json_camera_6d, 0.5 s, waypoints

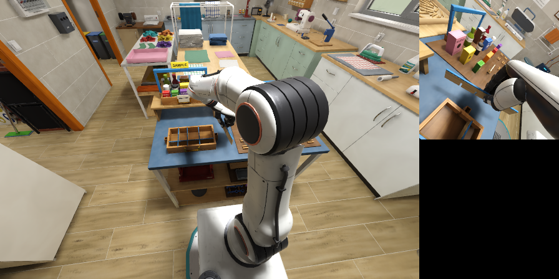R 85 -88 792, 2 64 77, 96 -22 16, 0, tips 19 56 176, 30 75 178, 8 75 177, -14 61 80, -31 60 73. Base. Camera 686, 0 -65 -76
{"arm": {"position": [0.085, -0.088, 0.792], "rotation": [-0.273, -0.736, 0.620, 0.962, -0.220, 0.163], "gripper": 0.000, "thumb": [0.019, 0.056, 0.176], "index": [0.030, 0.075, 0.178], "middle": [0.008, 0.075, 0.177], "ring": [-0.014, 0.061, 0.080], "little": [-0.031, 0.060, 0.073]}, "base": [0.000, 0.000, 0.000]}

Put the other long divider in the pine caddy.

{"arm": {"position": [0.049, -0.088, 0.792], "rotation": [-0.600, -0.617, 0.510, 0.800, -0.469, 0.375], "gripper": 0.000, "thumb": [0.027, 0.095, 0.158], "index": [0.028, 0.053, 0.168], "middle": [0.007, 0.058, 0.168], "ring": [-0.014, 0.062, 0.079], "little": [-0.031, 0.060, 0.073]}, "base": [0.000, 0.000, 0.000]}
